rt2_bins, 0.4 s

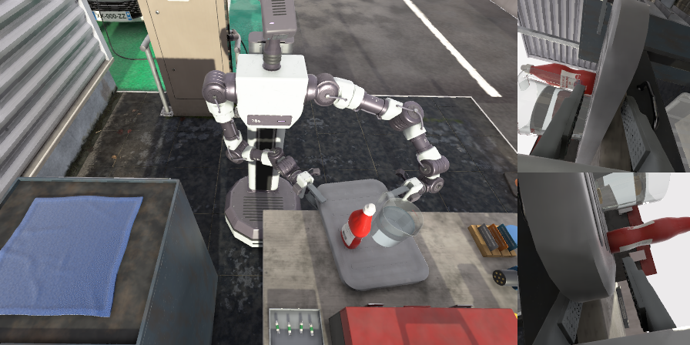R 438 206 913, 84 55 0, 0 0 100, 46. L 406 455 911, 38 -93 0, 0 0 -100, 46. Camera 932 -44 1753, -61 1 -79, -1 100 1

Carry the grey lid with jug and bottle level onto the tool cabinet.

0 128 131 128 128 128 128 239 128 128 128 128 128 128 241
